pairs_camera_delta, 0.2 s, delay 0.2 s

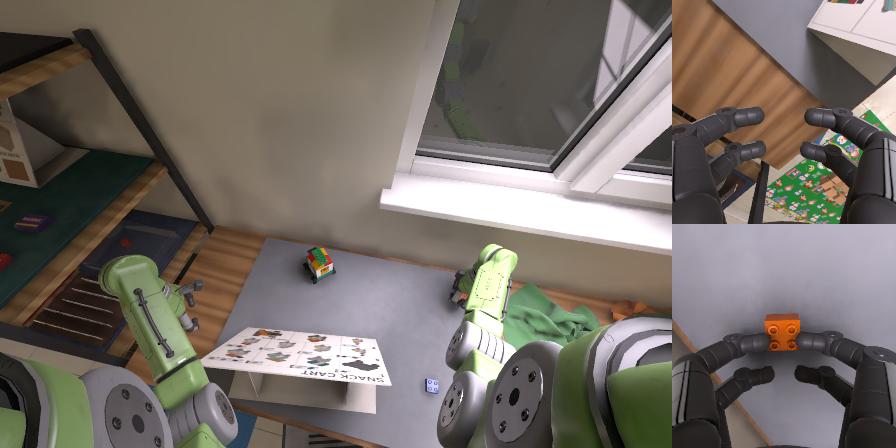R 428 250 894, -5 59 80, -50 68 -53, 21, tips 18 -19 130, 18 18 129, -18 18 130, -18 -17 129. L -408 256 699, 0 61 79, 46 70 -54, 34, tips 19 25 130, 18 -25 131, -18 -25 130, -18 24 130. Base. Camera 889, 0 -61 -79

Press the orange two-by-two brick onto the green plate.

R: position x=+0 y=+1 z=+1 rotation rx=+0.0 ry=+0.1 rz=+0.0 grip=-3 thumb thumb_x=+0 thumb_y=+5 thumb_z=+0 index index_x=+0 index_y=-3 index_z=+1 middle middle_x=+0 middle_y=-4 middle_z=+1 ring ring_x=+0 ring_y=+2 ring_z=+1 | L: rotation rx=+0.0 ry=+0.1 rz=+0.0 thumb thumb_x=+0 thumb_y=+0 thumb_z=+0 index index_x=+0 index_y=-1 index_z=+0 middle middle_x=+0 middle_y=+0 middle_z=+0 ring ring_x=+0 ring_y=+0 ring_z=+0 | base forward=+0 left=+0 turn_left=+0.0
